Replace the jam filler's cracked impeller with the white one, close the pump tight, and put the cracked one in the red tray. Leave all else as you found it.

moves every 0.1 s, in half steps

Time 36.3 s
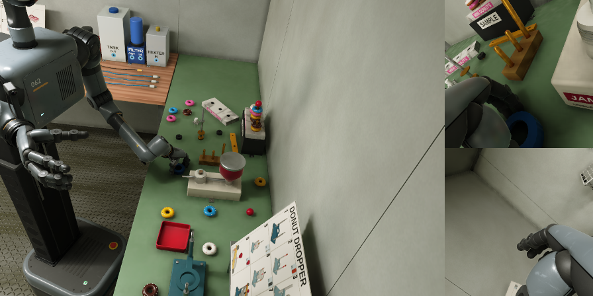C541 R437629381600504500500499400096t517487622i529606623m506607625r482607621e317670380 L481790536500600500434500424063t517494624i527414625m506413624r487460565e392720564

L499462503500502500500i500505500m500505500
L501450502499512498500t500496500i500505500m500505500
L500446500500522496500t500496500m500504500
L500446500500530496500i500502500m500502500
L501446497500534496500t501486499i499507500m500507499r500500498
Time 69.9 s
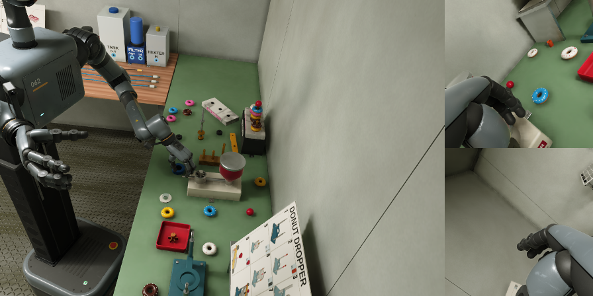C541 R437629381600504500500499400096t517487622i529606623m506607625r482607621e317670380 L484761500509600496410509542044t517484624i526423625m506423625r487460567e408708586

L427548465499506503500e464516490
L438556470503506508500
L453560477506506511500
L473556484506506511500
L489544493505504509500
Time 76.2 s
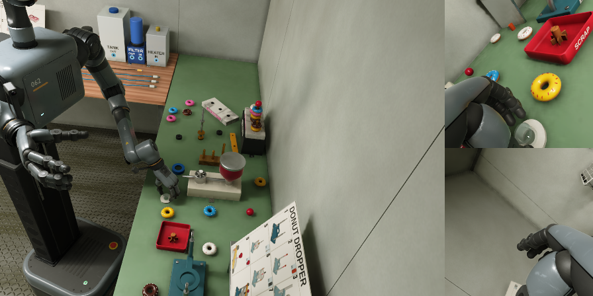C541 R437629381600504500500499400096t517487622i529606623m506607625r482607621e317670380 L472788492500600500412500548037t517479623i526425624m506425624r487460566e404715575

L500516500t500496500i500502500m500502500r500500499
Lt500502501r500500501
Lt500497500r500500499
Lt500499500i500501500m500502500r500500501
Lt500496500i500504500m500504500
Lt500496500m500504500
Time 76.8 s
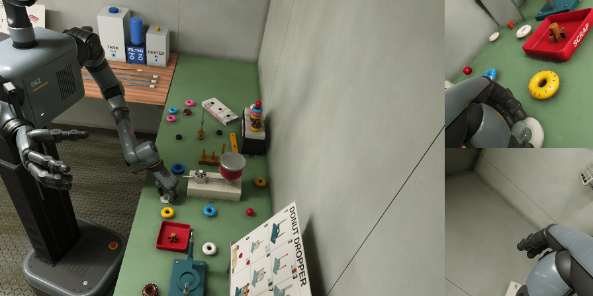C541 R437629381600504500500499400096t517487622i529606623m506607625r482607621e317670380 L472790492500600500412500547031t517476623i526428624m506429624r487460567e403715574

Lt500496500i500504500m500504500
Lt500502500i500504500m500504500
Li500504500m500504500
Li500504500m500504500
Li500504500m500504500
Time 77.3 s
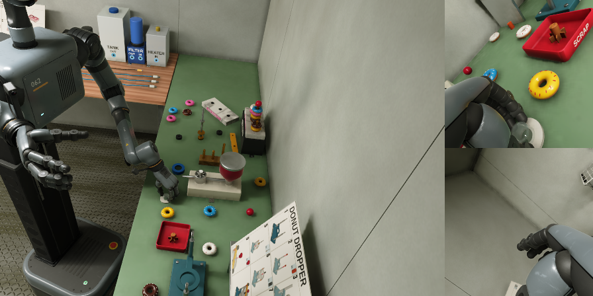C541 R437629381600504500500499400096t517487622i529606623m506607625r482607621e317670380 L472790492500600500412500547025t517477624i525435624m506436624r487460567e403715574

Li500504500m500504500
Li500504500m500504500
Li500499500m500504500
Li500499500m500504500
Lt500496500i500501500m500500499
Lt501491499i500504499m500502499r500500498
Lt501490498i500505499r500500497
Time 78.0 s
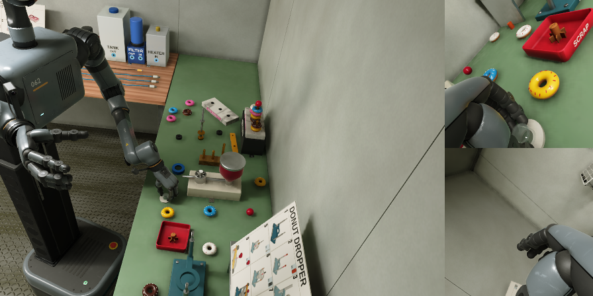C541 R437629381600504500500499400096t517487622i529606623m506607625r482607621e317670380 L472790492500600500412500547021t517476624i525437624m506440624r487460566e403715574

Lt501490498m500504499r500500497
Li500505499m500505498r500500497
Lr500500497
Lt500490498r500500497
L500498500t501488497i500506498r500500497
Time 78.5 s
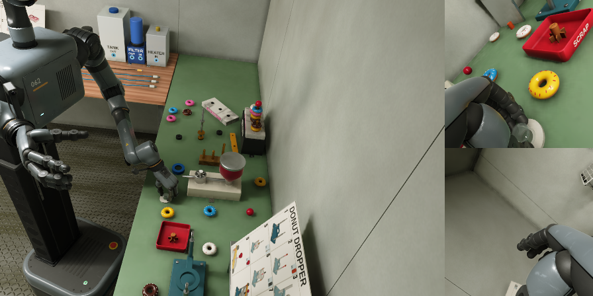C541 R437629381600504500500499400096t517487622i529606623m506607625r482607621e317670380 L472790492500600500412500547020t517476624i525438625m506440624r487460562e403715574

L500480500t501487497i499507498m500506497r500500497
L501458502
L504438505496500495500r500499498
L512424508492498490500
L530418519493496488500e504482535
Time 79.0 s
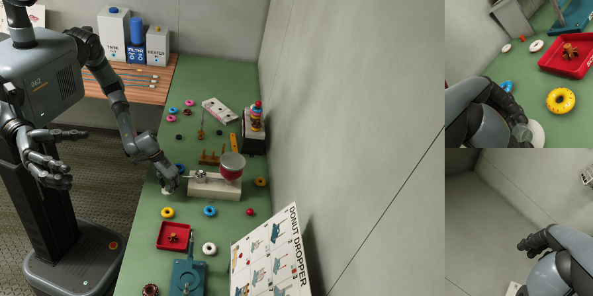C541 R437629381600504500501499400096t517487622i529606623m506607625r482607621e317670380 L475775493505600496412506546020t517475623i525438625m506440624r487459558e402713579

L549418529496496489500r500499499e521476535
L564424536498496494500
L575436541499496498500
L584446543503496501500
L585460545504494505500
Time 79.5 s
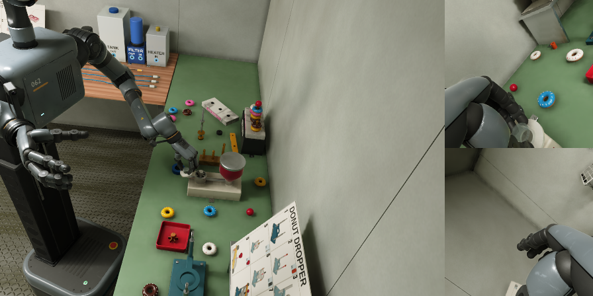C541 R437629381600504500501499400096t517487622i529606623m506607625r482607621e317670380 L494757504509600496410509543019t517475623i525438625m506440624r487458557e412706587

L585480545505494509500
L578500539507496512500
L554518525504498511500
L524530513
L506524504501500502500
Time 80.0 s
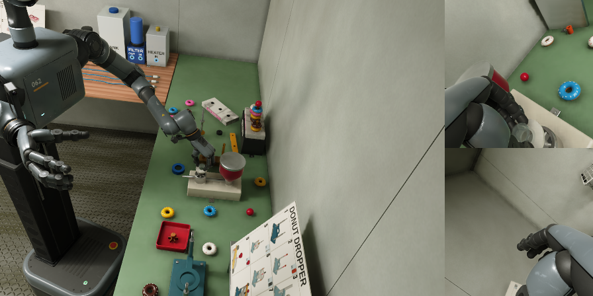C541 R438629381600504500500499400096t517487622i529606623m506607625r482607621e317670380 L508759511500600500409500541019t517475623i525438625m506440624r487458557e423701585

hold
hold
hold
hold
L499504496
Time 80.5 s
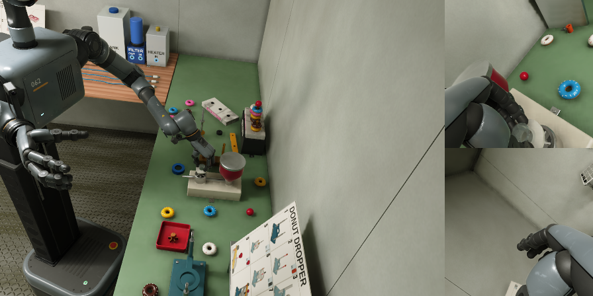C541 R437629381600504500500499400096t517487622i529606623m506607625r482607621e317670380 L508760511500600500409500541019t517475623i525438625m506440624r487458557e424702585

L496506495
L497508497
L497510499
L500510500
L500510500
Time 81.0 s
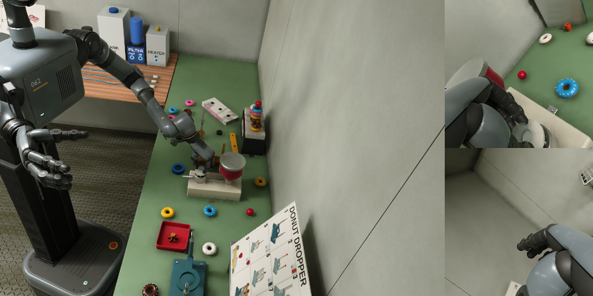C541 R437629381600504500500499400096t517487622i529606623m506607625r482607621e317670380 L508763510500600500409500541019t517475623i525438625m506440624r487458557e423703584

L500510500
L500512500
L500510500
L500510500
L500510500
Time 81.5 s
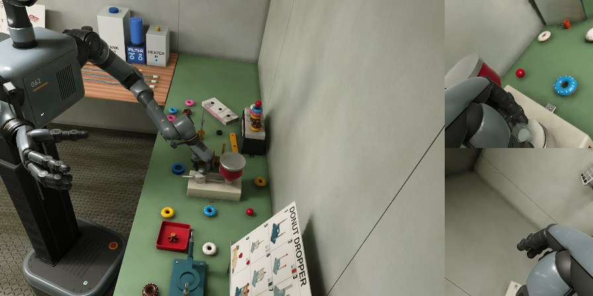C541 R437629381600504500500499400096t517487622i529606623m506607625r482607621e317670380 L508766510500600500409500541019t517475623i525438625m506440624r487458557e423704583

L500510500
hold
L500500500
L500500500
hold
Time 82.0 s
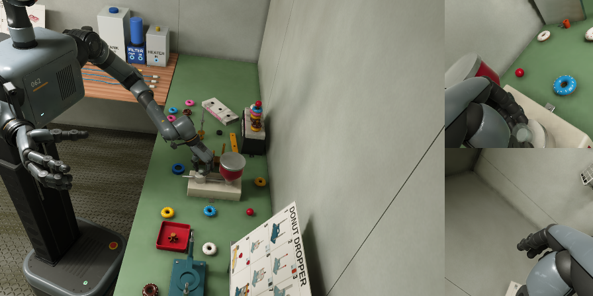C541 R437629381600504500500499400096t517487622i529606623m506607625r482607621e317670380 L508766510500600500409500541020t517475623i525438625m506440624r487458557e423704582

hold
hold
hold
Lt500489497i500506498m500504498r500499499
L498500501t500495499i500502499m500502499r500499500
Lt500501500i500499500m500499500r500501500
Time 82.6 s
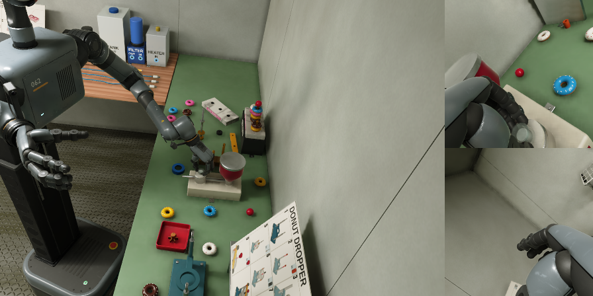C541 R437629381600504500500499400096t517487622i529606623m506607625r482607621e317670380 L508766510500600500409500541020t516476623i525438624m506440624r486457556e423704583

Li500499500r500501501
Lt500502500i500498500m500498500
Lt500502500i500498500m500498500
Lt500504500i500495500m500495500
Lt500503500i501494500m500492500r500501504
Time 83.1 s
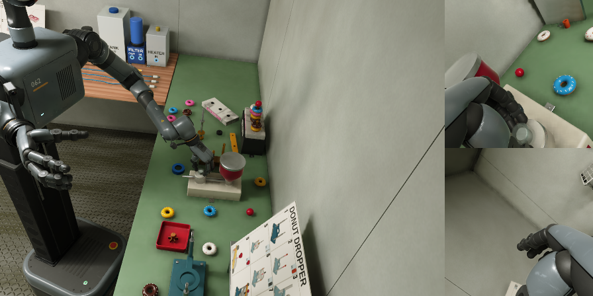C541 R437629381600504500500499400096t517487622i529606623m506607625r482607621e317670380 L508766510500600500409500541027t516479624i525434625m506436624r487458557e423704583

Lt501500500r500502506
Lt500497500r500502506
Lt500499500i500498500m500497500r500500505
L500484500t500505500i501493500m500492500
L500466500500498500500t500512500i501488500m500487500r500500502
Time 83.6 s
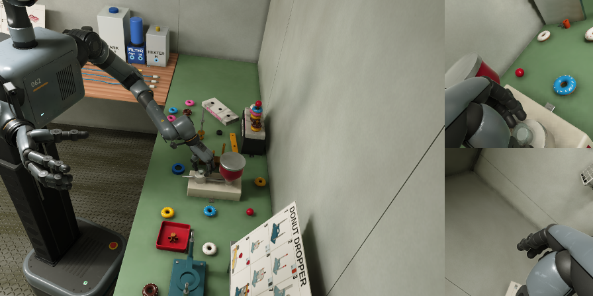C541 R437629381600504500500499400096t517487622i529606623m506607625r482607621e317670380 L508765510500600500409500541036t517480624i526427625m506427624r487460565e423703583

L494458507499490498500t500516500i502484500m500484500
L485460516499480496500t500518500i502483500m500483500r500500501
L473470525499472496500t500512500
L466480530498466494500
L463490533496466495500
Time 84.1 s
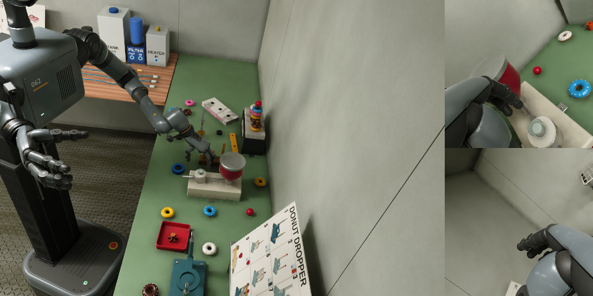C541 R437629381600504500501499400096t517487622i529606623m506607625r482607621e317670380 L504756514503600499403503525077t516500624i528407625m506406624r487460567e415705586

L464496535497466497500
L464498535499466498500
L464498535499466498500
L462504535498464501500e460510500
L464508535498464501500
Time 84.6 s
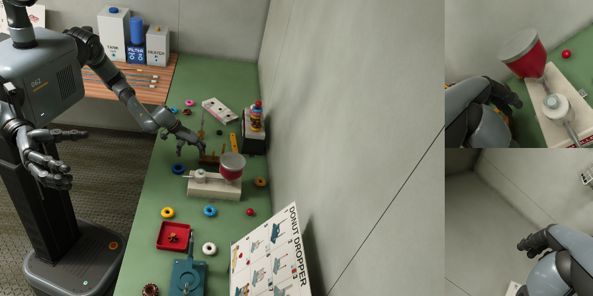C541 R437629381600504500501499400096t517487622i529606623m506607625r482607621e317670380 L493755525506600498401506488079t516501624i528406625m506405624r487460567e402709587

L465514532498466501500
L467522531498466501500
L472528527501466502500
L475536524501466502500
L479542518499466503500
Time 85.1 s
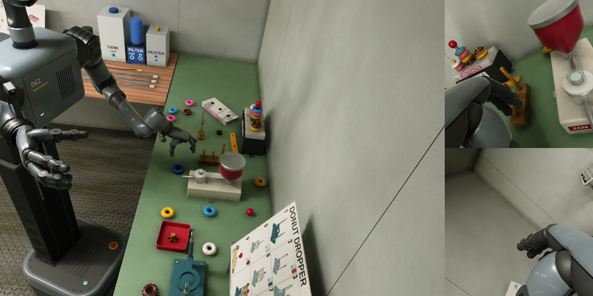C541 R437629381600504500500499400096t517487622i529606623m506607625r482607621e317670380 L484762533506600499410505456079t516501624i528406625m506405624r487460567e391713582

L484546514499466503500
L491548510500466504500
L496550506498466507500e510516462
L497546503500468506500
L498542501500472506500
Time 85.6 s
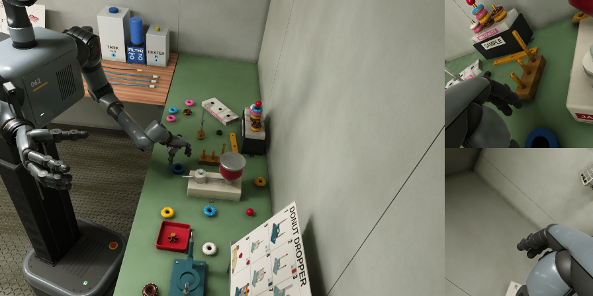C541 R437629381600504500500499400096t517487622i529606623m506607625r482607621e317670380 L481773536502600499427501432079t516501624i528406625m506405624r487460567e391718572

L500528500500482504500
hold
hold
hold
L496520501t500499500i500502500m500502500
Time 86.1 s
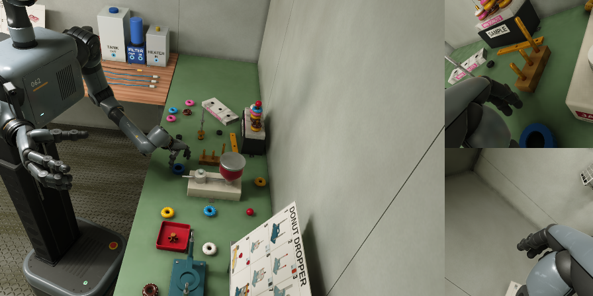C541 R437629381600504500500499400096t517487622i529606623m506607625r482607621e317670380 L481778536500600500434500424079t516501624i528406625m506405624r487460567e392719569

L494538502t500497500
L496542500t501483501i499508501m500508500r500500498
L497536499t500497500i500502500m500503500r500500501
L500532500t501488500i499507500m500507500r500500499
L500528500t500506499i500498499m500498500r500500501
